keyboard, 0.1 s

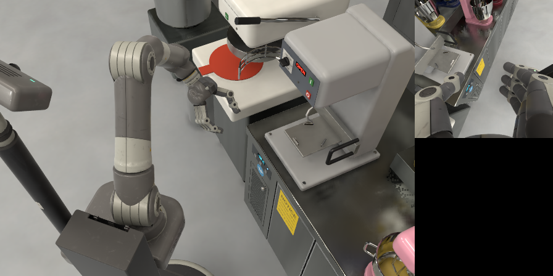R 14 1168 961, 59 69 -41, -70 18 -70, 82, tips 0 -56 176, 30 50 178, 0 50 178, -30 50 178. Camera 2352, -3 80 60, 100 4 0

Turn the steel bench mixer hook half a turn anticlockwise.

> d21 f7 w4 k3 q3 l1 x11 thumb 0 8 -1 index 0 -4 -1 middle 0 -4 -1 ring 0 -4 -1
